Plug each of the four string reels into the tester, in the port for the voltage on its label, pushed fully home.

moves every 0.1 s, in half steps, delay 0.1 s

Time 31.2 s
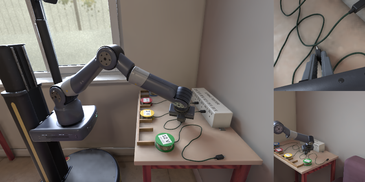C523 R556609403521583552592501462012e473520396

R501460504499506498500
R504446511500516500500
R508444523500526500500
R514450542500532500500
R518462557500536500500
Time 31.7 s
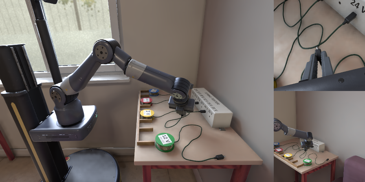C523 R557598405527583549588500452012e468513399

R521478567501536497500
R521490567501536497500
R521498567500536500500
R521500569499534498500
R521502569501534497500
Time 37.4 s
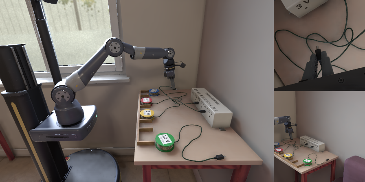C523 R561587465523597496476502403012e469513443

R540520488495484466500
R538518489495484466500
R537520491493486468500
R539522491495488474500
R542528492498490482500
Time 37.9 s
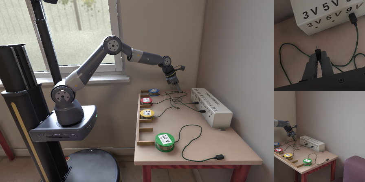C523 R572593463551586496490501400012e467511442

R535528492499494490500
R526522495
R514512497
hold
hold
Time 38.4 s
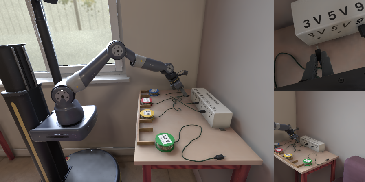C523 R581600461558581497495500400012e472518441

hold
R504496492
R510494486501502502500
R510496486
R512498492
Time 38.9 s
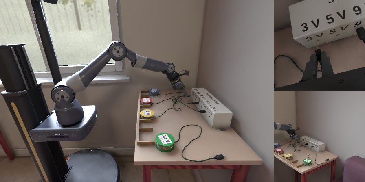C523 R582600460557582497495500400012e473519441

R511498494
R511498496500500500500
R512498498
R512498498
R512498498
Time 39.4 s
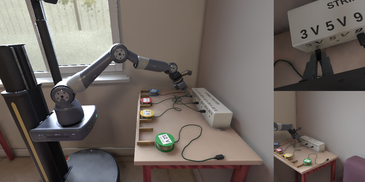C523 R586600459557582497495500400012e475522440

R514496497
R516496499501500496500
R518496498500500494500
R516496499
hold
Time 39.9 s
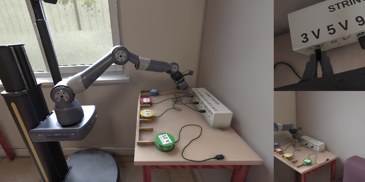C523 R587600459556583497494500400012e477525441

hold
R504498499
R496498499501500497500
hold
R495498498
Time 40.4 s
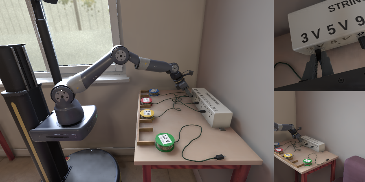C523 R587600459557582497495500400012e476524440

hold
hold
R496496499500500500520
hold
hold
R497498499
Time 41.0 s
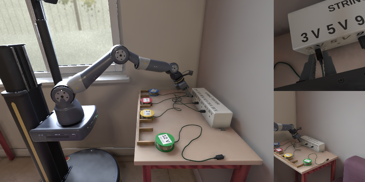C523 R587600459557582497495500400023e476523440

hold
hold
R493488498
R480472498
R468454492
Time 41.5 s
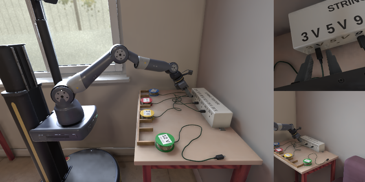C523 R586598459557582497495500400032e476523440

R457438479500498500500
R456444452500496500500
R463462422500496500500
R475486401500496500500
R483500396500496500500
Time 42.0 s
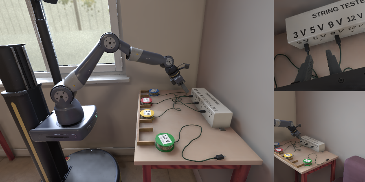C523 R576586446557582499497500400032e466508434

R488506392499496498500
R488506392499496498500
R486504393500496500500
R486504391500496500500
R485506393499496498500
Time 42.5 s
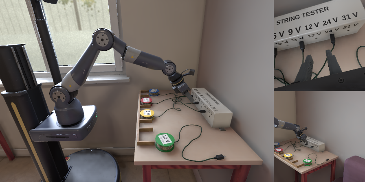C523 R573588418558582501502500400032e463503420

R484506391499496498500
R484504391500496500500
R485504393500496500500
R485504395499496498500
R484504391497494499500
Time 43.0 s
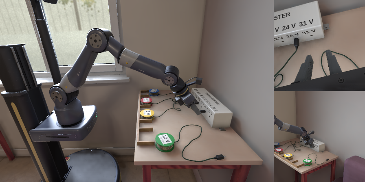C523 R569590389559581504506501400032e462504406

R486504391
R485504393500496500500
R485504395500496500500
R485504393500496500500
R487504399499496498500
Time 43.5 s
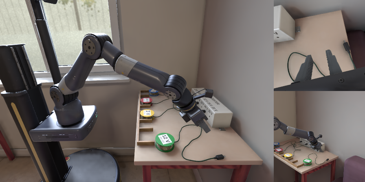C523 R566591360559581506510500401032e462509391

R487504407499496498500
R489502424
R491500442500498500500
R493498467
R495500487
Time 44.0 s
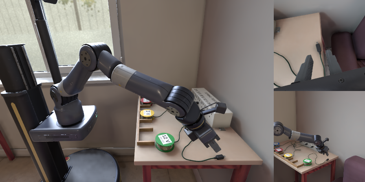C523 R563592339559580508514500401032e462517379

hold
hold
hold
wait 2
R499496503
hold
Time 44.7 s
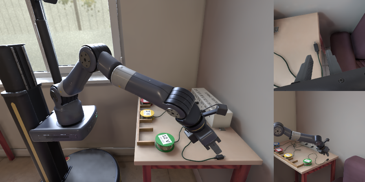C523 R563593338559580508513500401032e462518378

hold
hold
R510514505
R521528512500498500500
R529542517
R531546517
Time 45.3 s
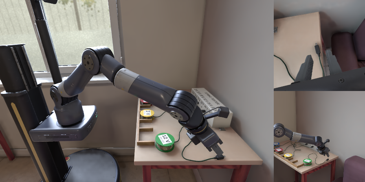C523 R566597340559581509514500401032e464521378

R526548514500498500500
R518542509
R512530504
R508520504
R503510501
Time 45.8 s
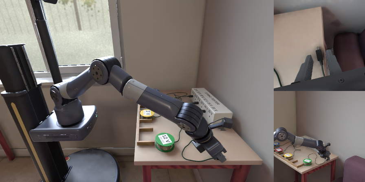C523 R572608343558581509515500401032e470530378

hold
hold
hold
R498498501500500500468
hold
hold
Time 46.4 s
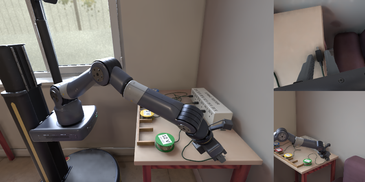C523 R573609343559581509515500401021e470531378

hold
hold
hold
R498488505
R497470510
R499450522499502498500
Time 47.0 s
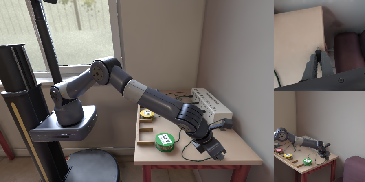C523 R573607343559581509515500401012e470531378

R499438540500504500500
R500440561500504500500
R501452582500506500500
R503472594500506500500
R503486602500506500500
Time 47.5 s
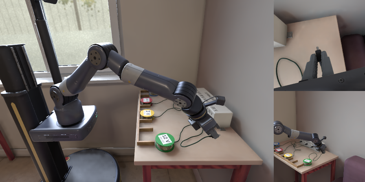C523 R573594359559580506511500401012e467518387

R503496601500506500500
R503498602500506500500
R503498602500506500500
R504500604500506500500
R503500602500506500500
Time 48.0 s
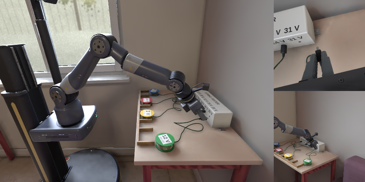C523 R574593386559580503505500400012e466509402

R503498601500506500500
R503498602502506499500
R503502602502506499500
R508508597500506500500
R513518580500506500500
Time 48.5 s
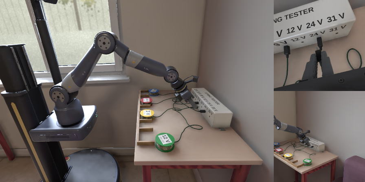C523 R576594414559580499499500400012e466507416

R516526558
R517528530502502499500
R513522508
hold
hold
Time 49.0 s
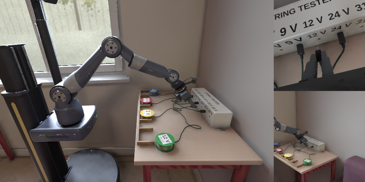C523 R580601424559581498496500400012e471512423

hold
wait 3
R497498497
hold
R499498498500502500500
hold
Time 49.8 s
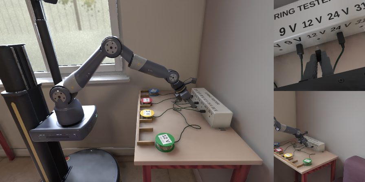C523 R580601424559580498496500400012e471512423

R498500501
hold
R501496496
R507496489499500498500
R511496488
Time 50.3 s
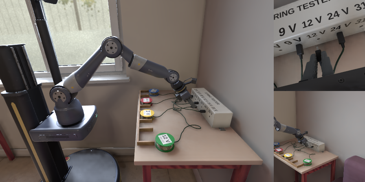C523 R580601424559581497495500400012e471512423

R512496492
R511496494
R511498496
R512500498
R512498498
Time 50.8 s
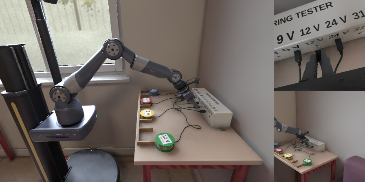C523 R583600422560580497495500400012e473515422

R512498498499498498500
R516498499
R515500499
R516500499501500496500
R515500499
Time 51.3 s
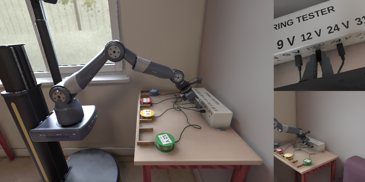C523 R586600422560580497496499400012e475517422

hold
hold
R504500499499500498500
R496500499
R494500500
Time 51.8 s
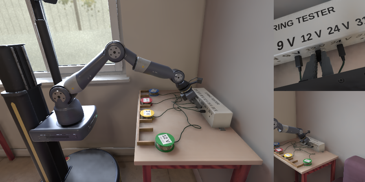C523 R586600422560580497496499400012e475517422

hold
hold
R496500499501500502528
hold
hold
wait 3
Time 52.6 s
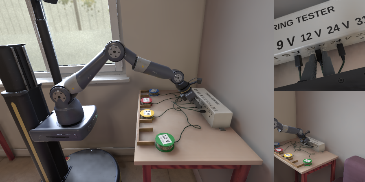C523 R586601422560580497495500400020e474517422

hold
hold
R496496499
R489484499
R481470500
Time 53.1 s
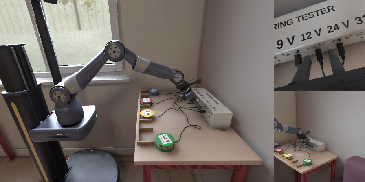C523 R586600422560580497495500400040e474517422

R468456500
R456446500
R446440502
R437438502
R441446501
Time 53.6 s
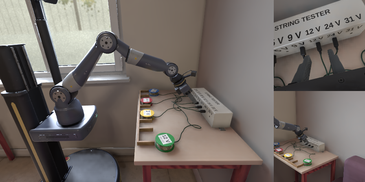C523 R576589422560580497496500400040e465505422

R448456501
R458468502
R471476501
R485488501
hold
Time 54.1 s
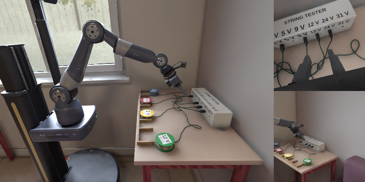C523 R564578422560580497495500400040e453494422

R497500499
hold
hold
hold
hold
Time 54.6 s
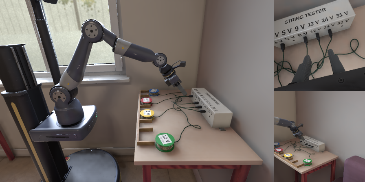C523 R563578422560580497495500400040e452494422

hold
hold
hold
hold
hold
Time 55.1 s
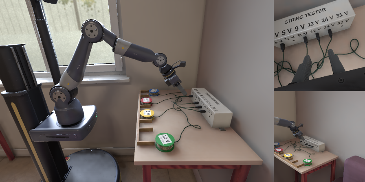C523 R563578422560580497495500400040e452494422

done
